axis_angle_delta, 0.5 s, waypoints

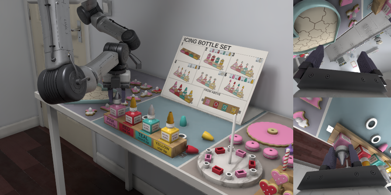R 186 -80 108, 0 0 -100, 100 3 0, 35. L 114 180 140, -50 -59 -64, 19 -79 59, 94. Base. Camera 363 -1196 570, -6 92 -38, 100 6 0

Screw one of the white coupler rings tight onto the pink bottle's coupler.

right position: 0.0 -0.1 0.0; rotation: 0.00 -0.34 0.94 0.2; gripper: 5.0
left position: 0.0 -0.1 0.0; rotation: 0.12 -0.99 -0.04 0.4
base: 0.0 0.0 0.1
